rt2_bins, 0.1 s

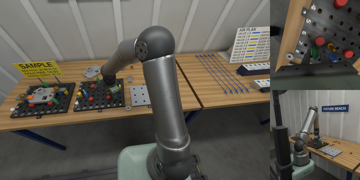R 469 235 50, 0 0 -100, 87 50 0, 29. Base. Camera 8 141 665, 62 -7 -78, -12 -99 0

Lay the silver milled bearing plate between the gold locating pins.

0 128 128 142 128 128 128 187 128 128 128
